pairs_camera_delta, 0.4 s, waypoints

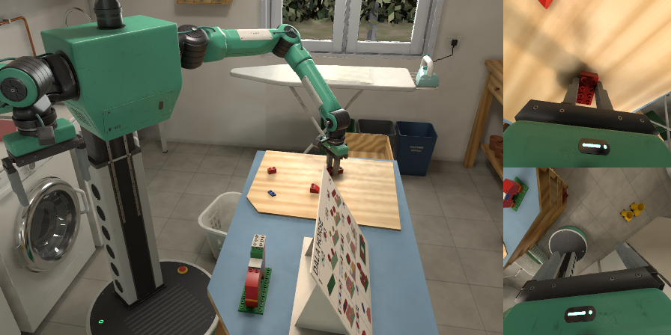R -377 36 799, 2 86 51, -71 37 -60, 110. L 310 10 1592, 2 86 51, -40 -46 79, 31. Base. Camera 840, -2 -86 -50

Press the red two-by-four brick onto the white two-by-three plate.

R: position x=+0 y=+0 z=+0 rotation rx=+0.1 ry=+0.0 rz=-0.1 | L: position x=+0 y=-12 z=-8 rotation rx=+0.0 ry=-0.1 rz=+0.1 grip=-10 | base forward=+0 left=+0 turn_left=+0.0
